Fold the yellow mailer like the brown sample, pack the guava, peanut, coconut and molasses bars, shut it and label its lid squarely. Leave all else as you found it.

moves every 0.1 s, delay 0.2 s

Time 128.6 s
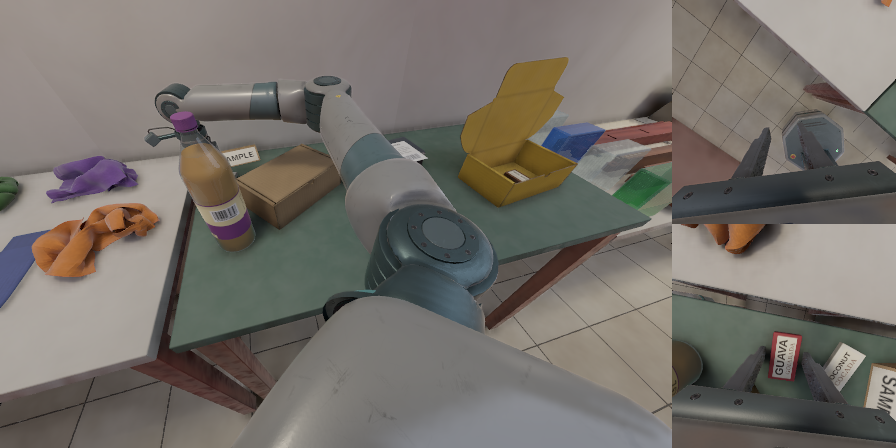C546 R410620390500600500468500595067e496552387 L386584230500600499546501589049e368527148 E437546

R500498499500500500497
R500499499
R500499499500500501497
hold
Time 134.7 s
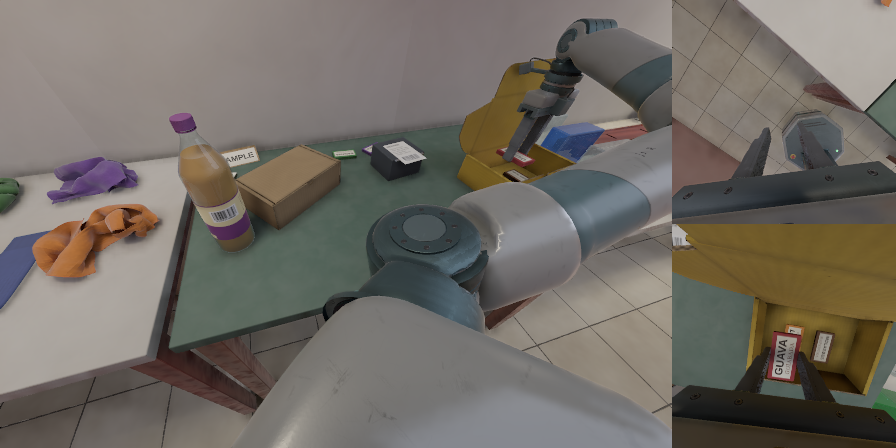C546 R628593401499600499591501540048e621538318 L385584230500600499546501589049e367527148 E437546

R500544501
R498529500500500499516
R499514499
hold
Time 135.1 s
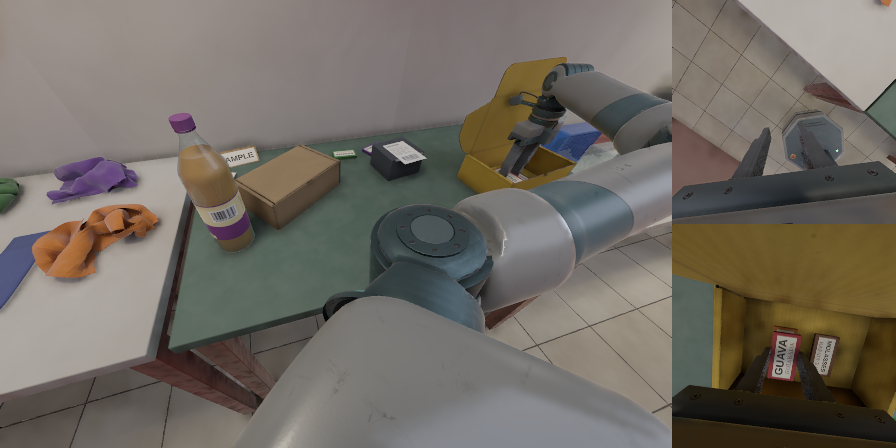C546 R634614403500600500592500539048e622548319 L385584230500600499546501589049e367527148 E437546

hold
hold
hold
R500478499
R499455498
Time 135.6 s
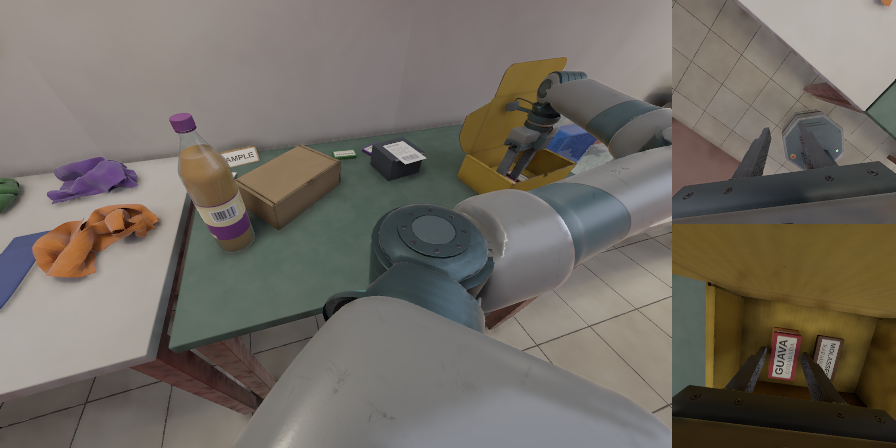C546 R633616404500600500592500538064e622550320 L385584230500600499546501589049e367527148 E437546

R495435495
R486432491501498500504
R465449484500496500500
R444471477500494500500
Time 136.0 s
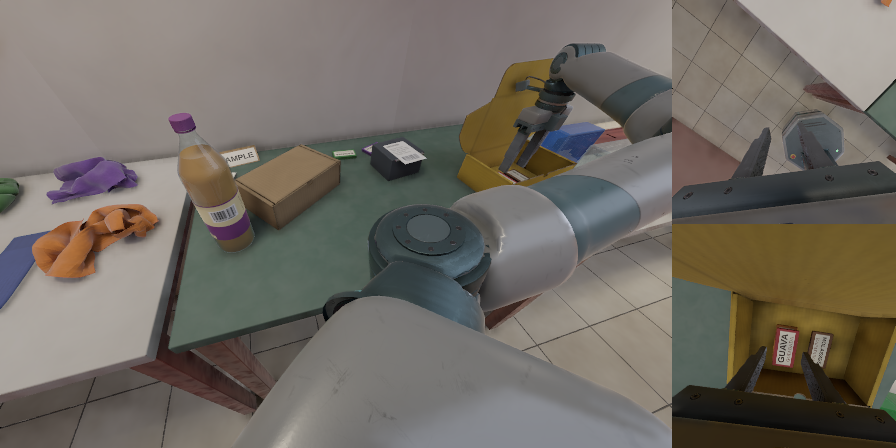C546 R632600403500600500592500539064e621544319 L385584230500600499546501589049e367527148 E437546

R430489473500493501500
R426496471500492501505
R424499472499492501500
R424499473499491501500
